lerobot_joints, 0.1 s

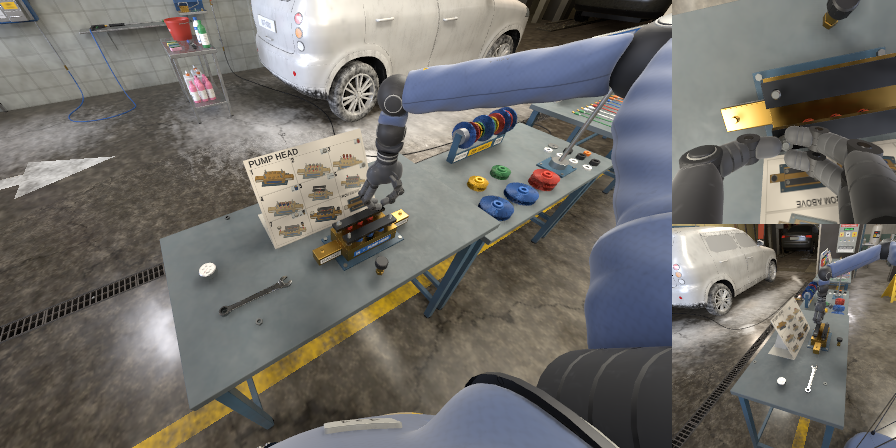R joints 107 49 -117 108 -74 6 55, 725 -337 104, 0 0 -100, -3 100 0, 3, tips 0 -14 159, 15 10 160, -15 11 161. Torso joints 720. Base. Head -15 46. Camera 133 -28 696, 67 -18 -72, -26 -97 0
{"j1.pos": 106.9, "j2.pos": 49.5, "j3.pos": -116.9, "j4.pos": 108.1, "j5.pos": -73.7, "j6.pos": 5.6, "j7.pos": 54.9, "grip.pos": 2, "thumb_x.pos": 0.0, "thumb_y.pos": -14.5, "thumb_z.pos": 158.6, "index_x.pos": 15.2, "index_y.pos": 10.4, "index_z.pos": 160.1, "middle_x.pos": -15.2, "middle_y.pos": 11.3, "middle_z.pos": 160.9, "t1.pos": 720.0, "forward.pos": 0.0, "left.pos": 0.0, "turn_left.pos": 0.0, "pan.pos": -14.9, "tilt.pos": 46.1}

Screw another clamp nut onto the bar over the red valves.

{"j1.pos": 105.3, "j2.pos": 49.7, "j3.pos": -114.7, "j4.pos": 107.8, "j5.pos": -75.0, "j6.pos": 5.1, "j7.pos": 79.6, "grip.pos": 0, "thumb_x.pos": 0.0, "thumb_y.pos": -8.7, "thumb_z.pos": 156.1, "index_x.pos": 15.2, "index_y.pos": 6.3, "index_z.pos": 157.6, "middle_x.pos": -15.2, "middle_y.pos": 4.5, "middle_z.pos": 157.0, "t1.pos": 719.6, "forward.pos": 0.0, "left.pos": 0.0, "turn_left.pos": 0.0, "pan.pos": -15.0, "tilt.pos": 46.1}
